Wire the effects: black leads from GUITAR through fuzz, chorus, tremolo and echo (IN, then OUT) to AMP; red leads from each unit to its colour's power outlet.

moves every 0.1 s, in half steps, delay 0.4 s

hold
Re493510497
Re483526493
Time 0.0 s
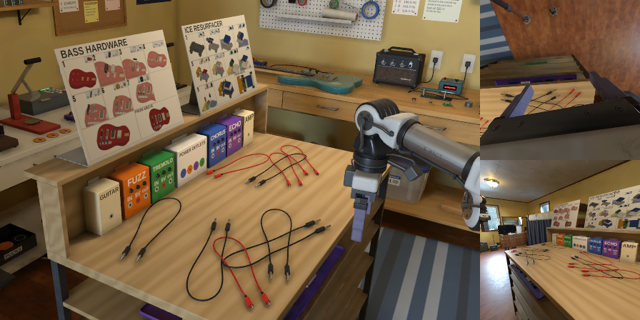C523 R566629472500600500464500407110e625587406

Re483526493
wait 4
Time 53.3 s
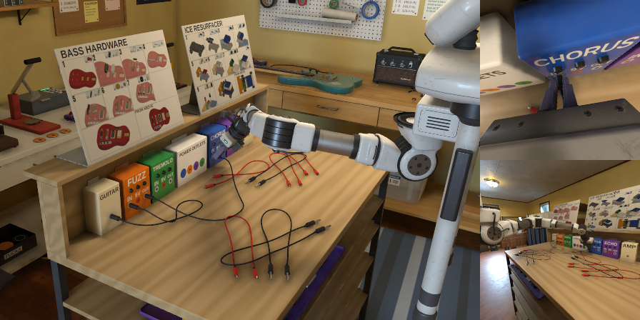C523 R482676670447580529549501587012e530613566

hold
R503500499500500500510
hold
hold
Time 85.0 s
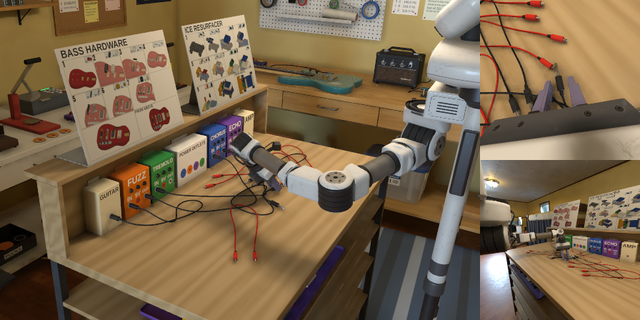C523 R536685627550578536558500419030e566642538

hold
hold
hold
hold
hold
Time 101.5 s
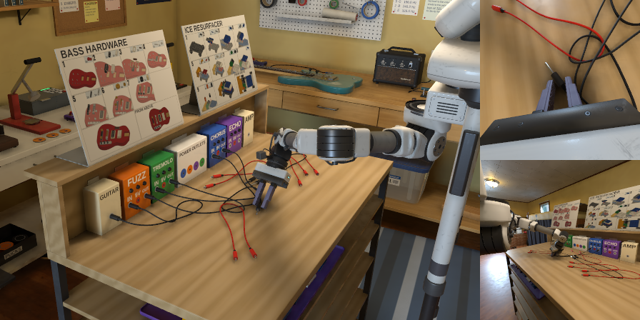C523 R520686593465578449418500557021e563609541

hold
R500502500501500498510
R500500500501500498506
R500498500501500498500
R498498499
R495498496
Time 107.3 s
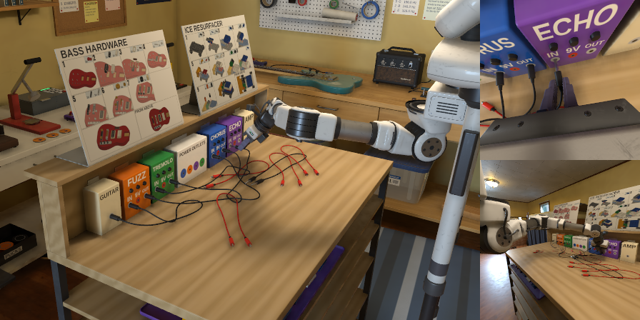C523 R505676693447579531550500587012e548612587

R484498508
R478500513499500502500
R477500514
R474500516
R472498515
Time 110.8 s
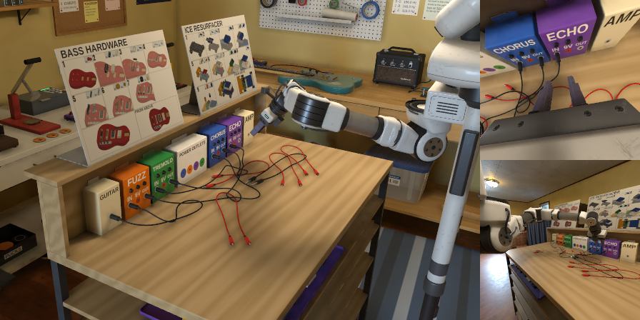C523 R518658686446579530549500587030e551600579

B498497500
B490490500
B480481500
B473475499
B473474499
B480481500
B491491500
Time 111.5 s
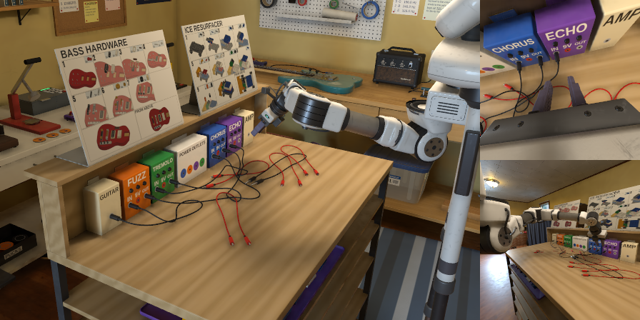C523 R519658686446579530549500587030e553600579

hold
hold
hold
hold
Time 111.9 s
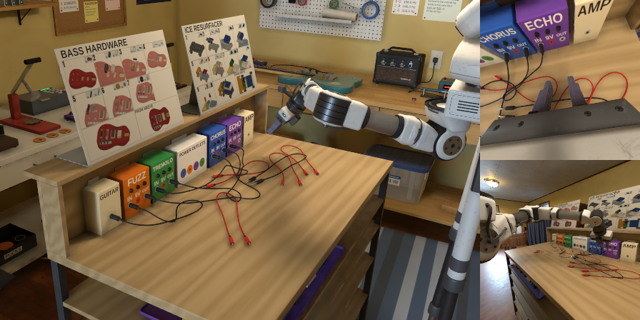C523 R534657691446579530549500587030e568600583

hold
hold
R497502490500492500500
R496502479500484500500
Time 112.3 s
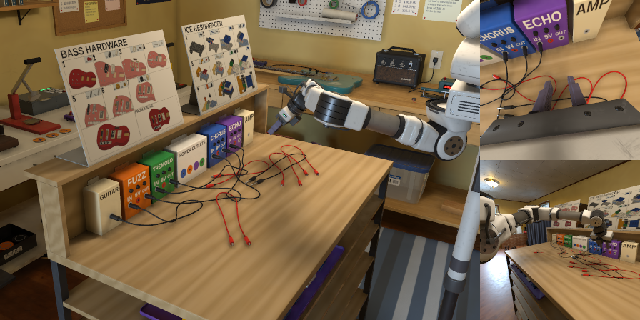C523 R534658691446579530549500587030e568600583

R492506462500470500500
R488510445500456500500
R485512431500444500500
R486512423500438500500
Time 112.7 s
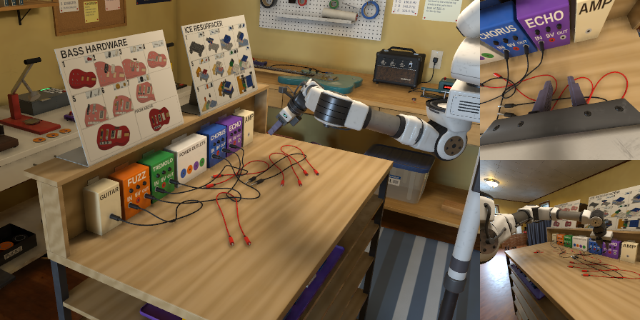C523 R534658689445579528546500589030e568600583

R487512421500436500500
R487512419498436499500
R487512419498434499500
R489512420500434500500
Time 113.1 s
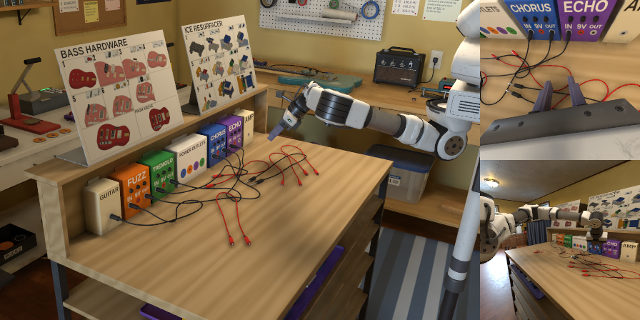C523 R531660677439579508513500599030e568599583

R490514423500436500500
R491522425498440499500
R495542442498452499500
R496560462500468500500
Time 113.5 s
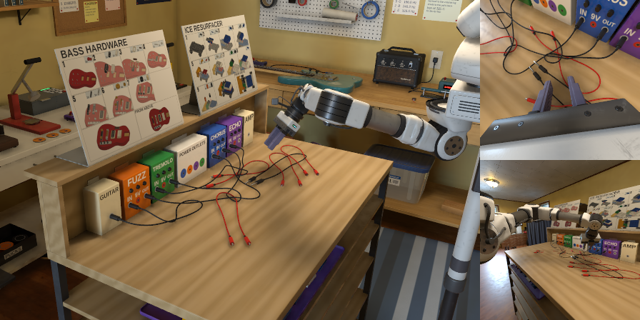C523 R529662660442579479466500594030e568599584

R497554481500484500500
R500536494
R500518500
R500510500500500500500
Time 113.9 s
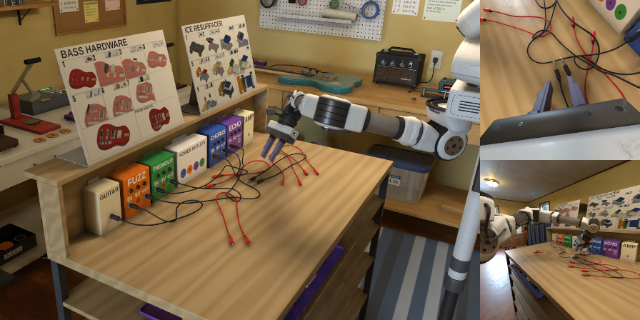C523 R527669646455579458432500574030e567602583

R500506500
R500502500
hold
hold
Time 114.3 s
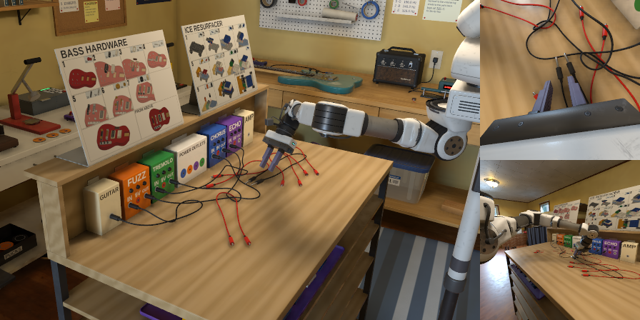C523 R527676644456579456429500571030e566607583

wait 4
R499500497
R496502494
R495506491500498500500
R495506491
R493506491500498500500
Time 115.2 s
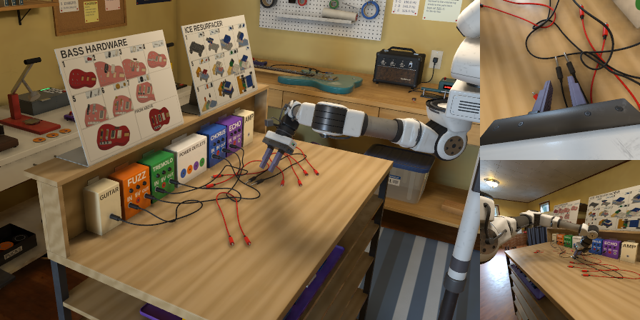C523 R527676644457579456429500570030e566607584

R493506491
R494506493
R494506493500498500500
R494506493
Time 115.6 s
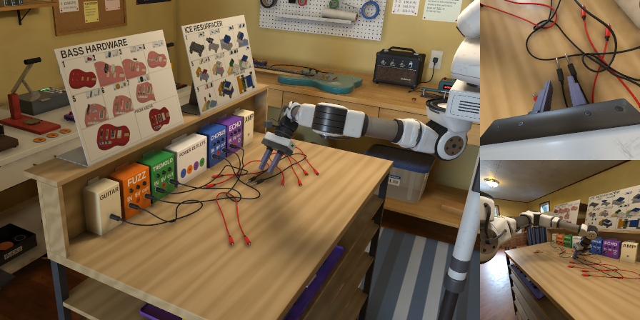C523 R526677643457579456428500570030e566608583

R494508493
R494508493
R495506491500498500500
R495506491
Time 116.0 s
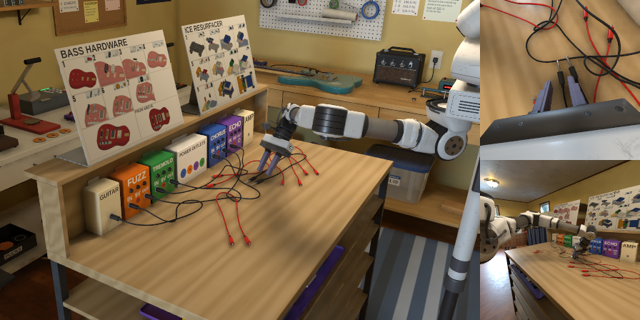C523 R525678641458579455428500569030e566608582

R496510494
R497512497
R498512499
R498510499
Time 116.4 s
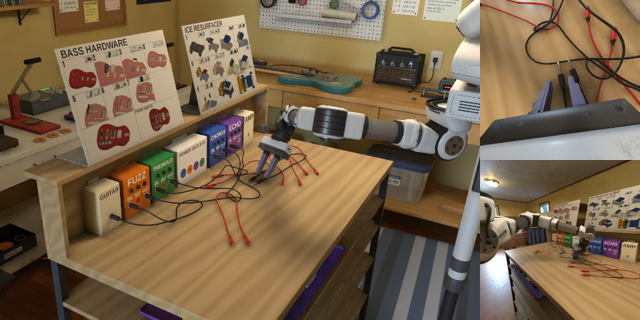C523 R524680639458579455427500568030e566609581

R499510497
R499512497
R498512499
R498512499
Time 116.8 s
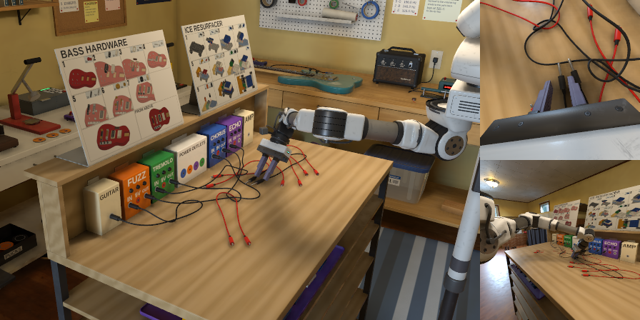C523 R523682638458579455427500568030e566610580

R500510500
hold
R500502500
hold
